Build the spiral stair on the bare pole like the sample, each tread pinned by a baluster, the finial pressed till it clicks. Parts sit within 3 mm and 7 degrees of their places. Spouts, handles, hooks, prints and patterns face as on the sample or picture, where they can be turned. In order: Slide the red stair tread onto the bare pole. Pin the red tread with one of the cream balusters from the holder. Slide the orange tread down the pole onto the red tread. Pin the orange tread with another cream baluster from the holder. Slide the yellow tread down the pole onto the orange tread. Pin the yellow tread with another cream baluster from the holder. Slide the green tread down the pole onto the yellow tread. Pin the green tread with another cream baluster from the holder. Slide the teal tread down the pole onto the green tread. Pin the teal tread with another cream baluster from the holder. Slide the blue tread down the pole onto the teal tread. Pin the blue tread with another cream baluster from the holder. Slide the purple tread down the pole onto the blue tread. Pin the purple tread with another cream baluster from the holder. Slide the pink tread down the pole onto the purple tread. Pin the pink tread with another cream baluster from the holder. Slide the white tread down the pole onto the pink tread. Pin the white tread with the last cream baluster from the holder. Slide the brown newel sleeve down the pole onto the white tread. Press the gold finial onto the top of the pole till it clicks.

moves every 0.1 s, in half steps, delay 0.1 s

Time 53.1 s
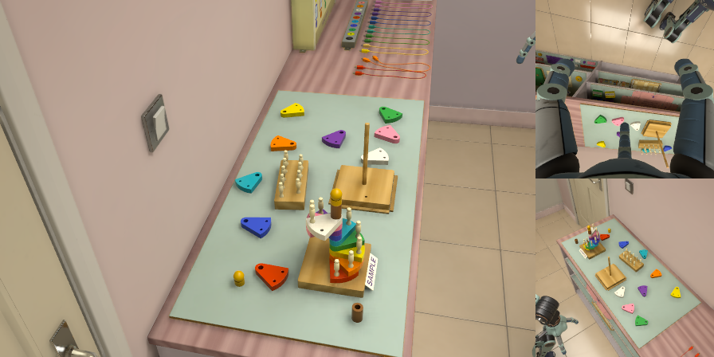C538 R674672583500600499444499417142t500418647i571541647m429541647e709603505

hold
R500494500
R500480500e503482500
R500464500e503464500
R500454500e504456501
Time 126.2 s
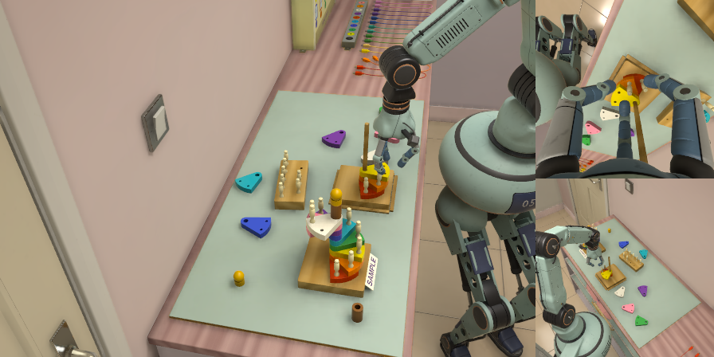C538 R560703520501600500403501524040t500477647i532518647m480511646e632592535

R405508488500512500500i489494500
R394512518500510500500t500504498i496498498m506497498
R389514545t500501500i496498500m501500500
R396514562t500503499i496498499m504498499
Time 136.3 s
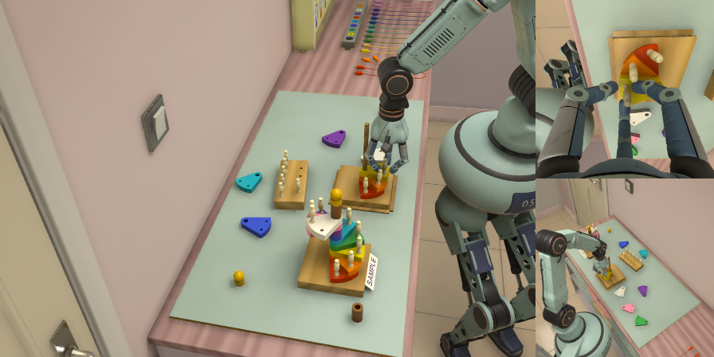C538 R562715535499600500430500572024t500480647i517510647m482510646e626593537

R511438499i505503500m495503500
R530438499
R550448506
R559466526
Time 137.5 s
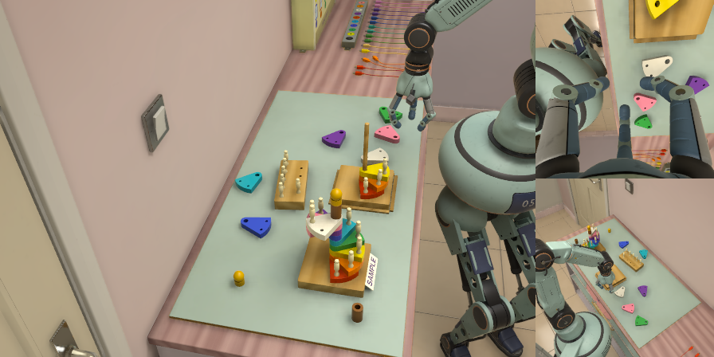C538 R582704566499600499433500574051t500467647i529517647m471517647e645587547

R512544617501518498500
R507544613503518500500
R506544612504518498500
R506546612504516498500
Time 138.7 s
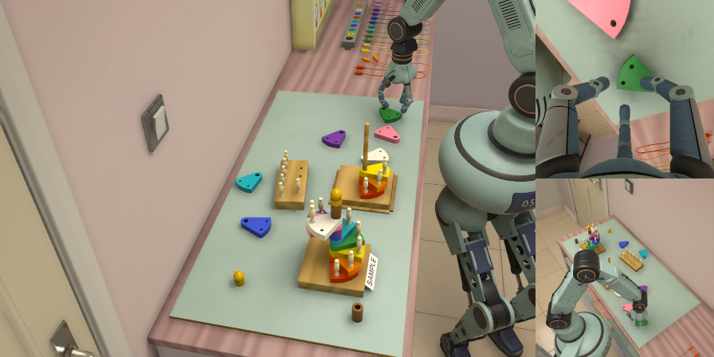C538 R586727627500600499462501592051t500467647i529517647m471517647e621597586

hold
hold
Rt500501500i509505500m504497500
Ri513507502
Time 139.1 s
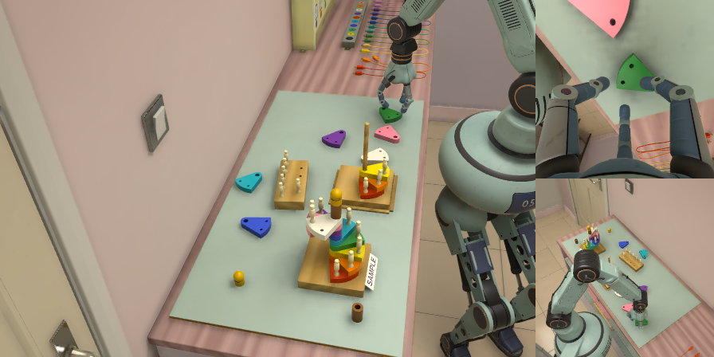C538 R586727627500600499462501592051t500467647i529517647m471517647e621597586

Ri514507502
Ri514508501
Ri512507499
Ri510506498
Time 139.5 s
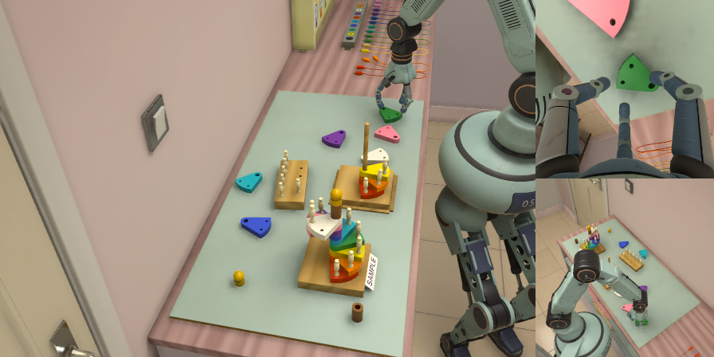C538 R586727627500600500462501592057t500468647i541524649m475514647e621597586

Ri508505498
hold
hold
R500510500
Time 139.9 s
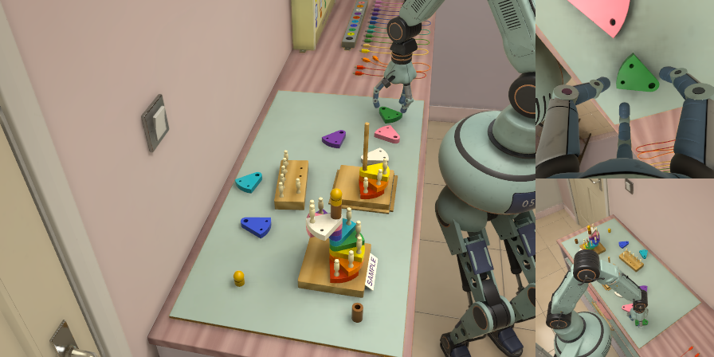C538 R586727627500600500462501592066t500468647i554531647m475514647e621597586

R500520500
R500526500
R500528500
R500526500
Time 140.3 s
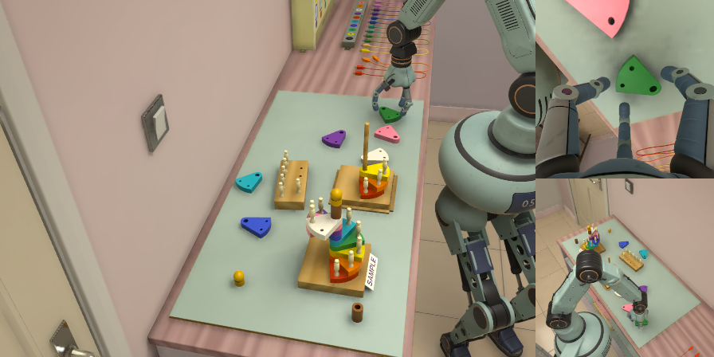C538 R586730627500600500461501592067t500468647i555532647m475514647e619598588

R501520498
R500512500
R500508500
hold
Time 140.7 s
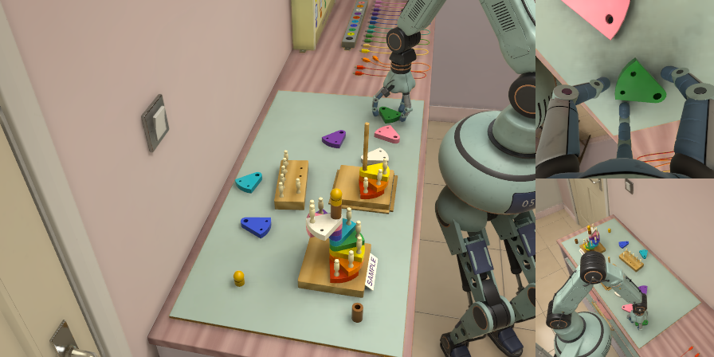C538 R586735627500600500462501592067t500468647i555532647m475514647e617600590

hold
hold
Rt500505500i496497500m505497500
hold
Rt500505500i496497500m505497500
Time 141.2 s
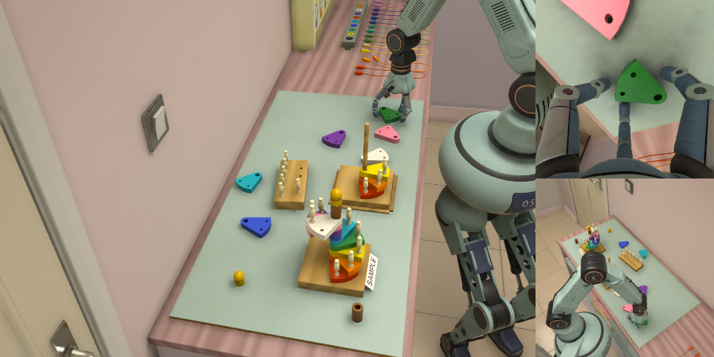C538 R586735627500600500462501592062t500470647i553531647m477513647e616601590

Rt500505500i496498500m506497500
Rt500505500i495498500m505497500
Rt500505500i495498500m506497500
Rt500505500i496498500m506497499
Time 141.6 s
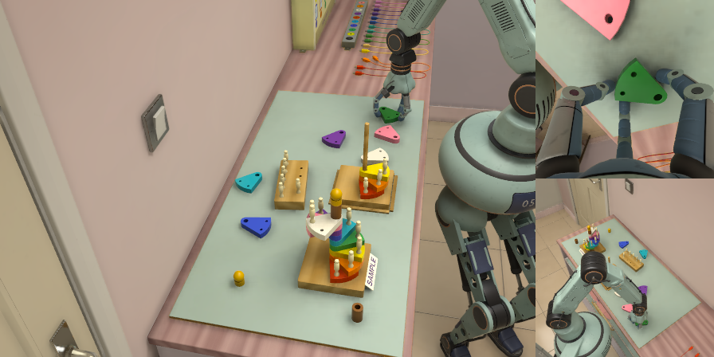C538 R586735627500600500462501592050t500477647i548528647m483509647e616601590

Rt500501500i500499500m502499499
Rt500509496i487492499m513493493
Rt500518490i473484495m523487484
Rt500525486i462479490m530482477
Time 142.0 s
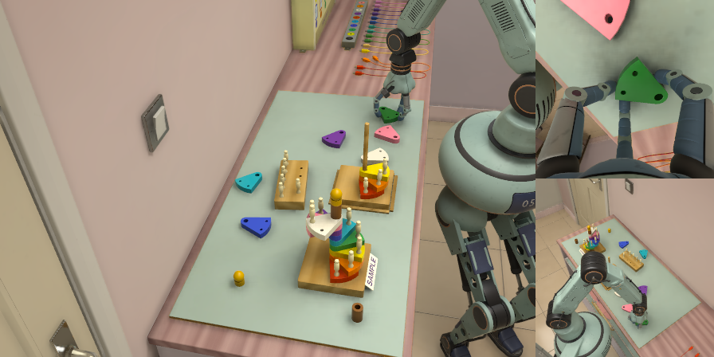C538 R586735627500600500462501592045t500479646i547527646m486508646e616601590

Rm529483478
hold
Ri465478490
Rm529485479
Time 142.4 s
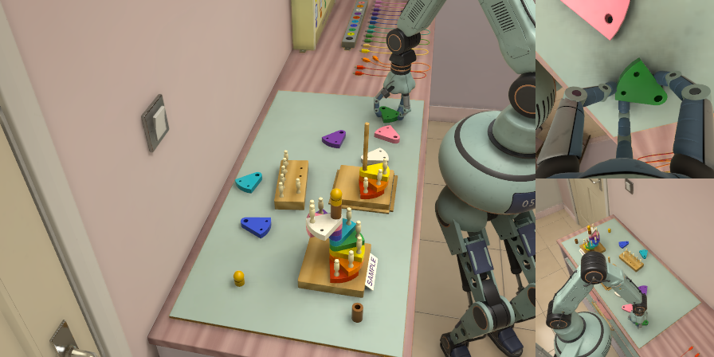C538 R586735627500600500462501592043t500480645i545528646m486507646e616601590

hold
hold
R500486497
R498468493i465477490
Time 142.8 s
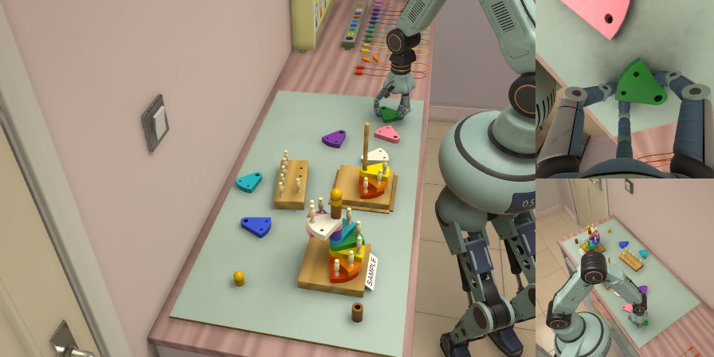C538 R586735627500600500462501592043t500480645i545528646m486507646e616601590

R491450479
R485438462
R477424444
R470416430
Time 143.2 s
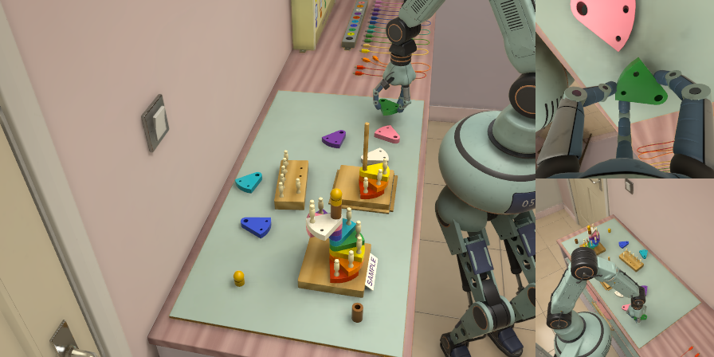C538 R584723621500600500461500592043t500480645i546527647m487507646e621596582

R467416421500496500500
R467422418499490502500
R465426414497468500500t500522488i465477489m529486479
R464430410497444500500
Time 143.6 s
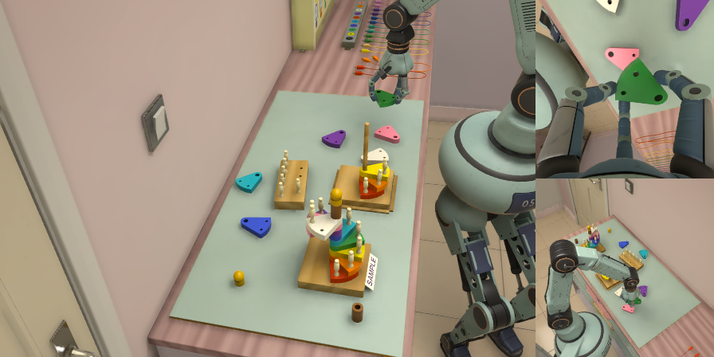C538 R577706604500600500456500590043t500480645i546527646m487507646e630589565

R461434407499426502500
R459438406499414502500
R459440403499408502500
R459444403497410500500
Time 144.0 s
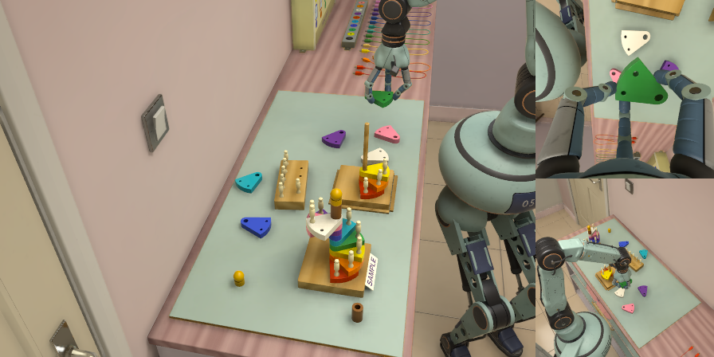C538 R570693586499600500419499558043t500480645i546526646m487507646e638587553

R460448401497410500500
R459454400496408502500
R459462406496408502500
R466472419497416500500
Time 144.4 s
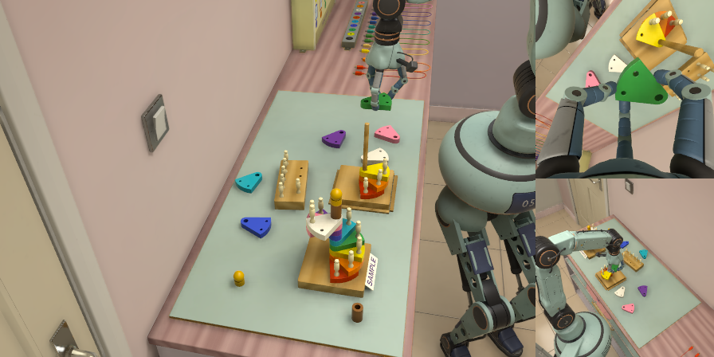C538 R560681562499600498401499485043t500480645i546526646m487507646e640587547

R474488441497436500500
R484502463497458500500
R491506482497478500500
hold
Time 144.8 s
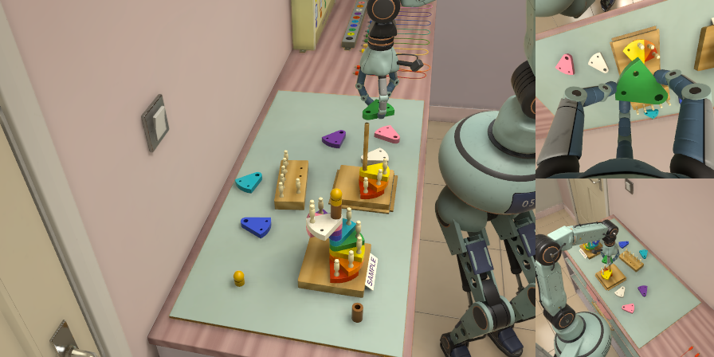C538 R556679550501600497416499445043t500480645i546526646m487507646e637588545

hold
hold
R500508500500504500500
R499516502500506500500
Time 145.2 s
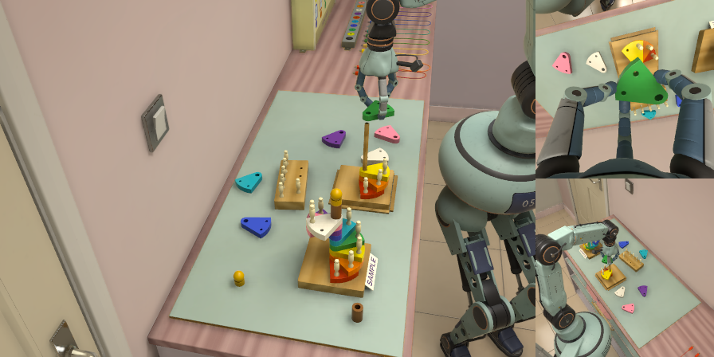C538 R555679550500600496417498445043t500480645i546526646m487507646e637589545

R499520502
R500518500i465479489m529486480
R500516500
R500516500
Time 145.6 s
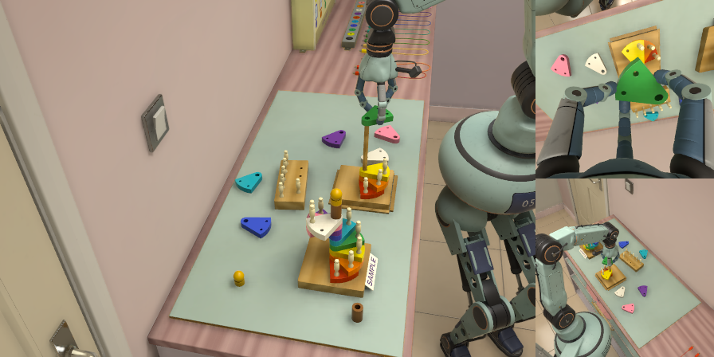C538 R555683550500600496415498447043t500480645i546526646m487507646e636589545

R500524500
R500536500
R500552500
R500566500
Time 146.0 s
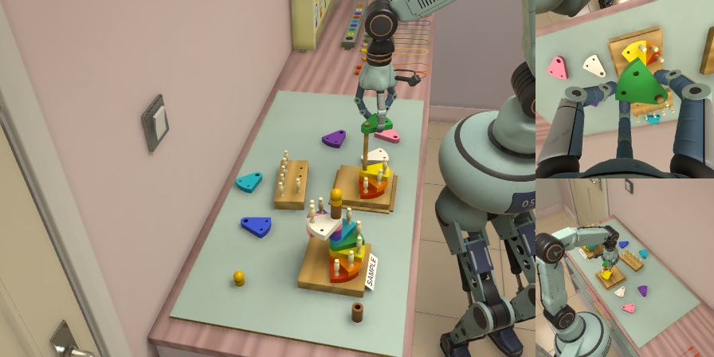C538 R555689550500600496415498447043t500480645i546526646m487507646e633590545

R500574500
R500574500
R500572500
R499568502
